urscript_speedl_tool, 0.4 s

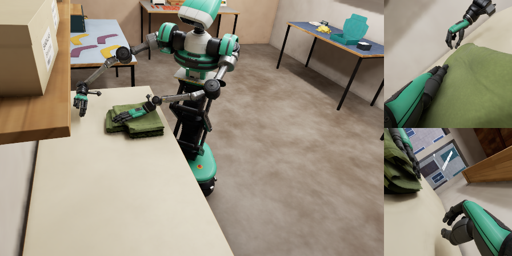R -565 897 1384, -1 71 -71, 39 -65 -66, 13, tips 15 33 124, 23 61 126, 7 61 125, -10 40 66, -21 39 60. L -287 942 1379, -30 95 -13, 88 33 36, 29, tips 56 -104 75, 28 -143 97, 4 -153 102, -17 -144 96, -40 -123 85. Base. Camera 1748, 5 56 83, 100 -9 0

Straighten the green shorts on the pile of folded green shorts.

speedl(in_tool([0.000, 0.000, 0.000, 0.00, 0.00, 0.00]), a=5) # right
rq_move(221) # right
set_thumb([0.000, 0.000, 0.000]) # right
set_index([0.000, 0.000, 0.000]) # right
set_middle([0.000, 0.000, 0.000]) # right
set_ring([0.000, 0.000, 0.000]) # right
set_little([0.000, 0.000, 0.000]) # right
speedl(in_tool([-0.003, -0.017, -0.050, 0.00, 0.00, 0.00]), a=5) # left
rq_move(181) # left
set_thumb([0.000, 0.000, 0.000]) # left
set_index([-0.003, -0.001, 0.000]) # left
set_middle([-0.001, -0.005, -0.003]) # left
set_ring([0.000, 0.000, 0.000]) # left
set_little([0.000, 0.000, 0.000]) # left
set_base([0.000, 0.000, 0.000])
